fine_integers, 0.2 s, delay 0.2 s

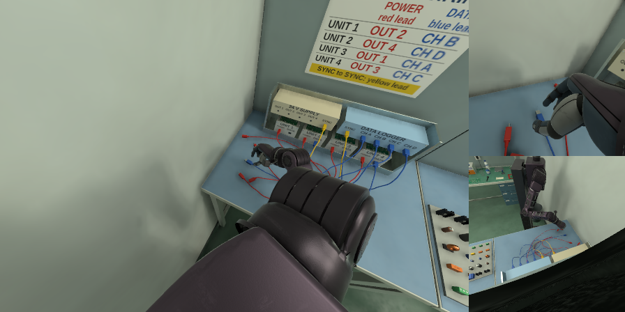R 302 -368 979, 32 28 -91, 82 -56 11, 15, tips 13 20 104, 13 59 105, 5 37 62, -8 34 56, -18 33 50. Base. Head -45 55. Camera 100 -54 1526, 41 -40 -82, -71 -71 0
30184,-36805,97865,-26143,-14128,-6440,1512,1274,1994,10407,1312,5866,10527,518,3665,6226,-810,3387,5580,-1827,3282,5035,0,0,0,-7841,9612

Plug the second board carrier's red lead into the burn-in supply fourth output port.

28296,-33755,95758,-24792,-14085,-5871,1503,1282,1965,10413,1304,5877,10526,516,3665,6235,-816,3377,5544,-1817,3283,5042,3,-5,1,-7825,9607
